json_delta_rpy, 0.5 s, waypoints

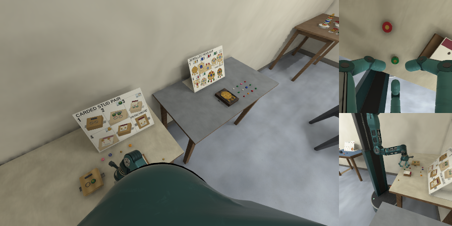R 273 184 42, 0 0 -100, 35 -94 0, 42, tips 0 -29 137, 25 14 136, -25 15 137. Base. Camera 102 -13 852, 58 -10 -81, -17 -99 0

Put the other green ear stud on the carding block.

{"arm": {"position": {"x": 1.2, "y": 0.8, "z": -33.1}, "grip": 0.17, "thumb": {"thumb_x": 0.0, "thumb_y": 7.0, "thumb_z": 0.0}, "index": {"index_x": -7.2, "index_y": -4.3, "index_z": 0.8}, "middle": {"middle_x": 8.1, "middle_y": -4.8, "middle_z": 0.0}}}
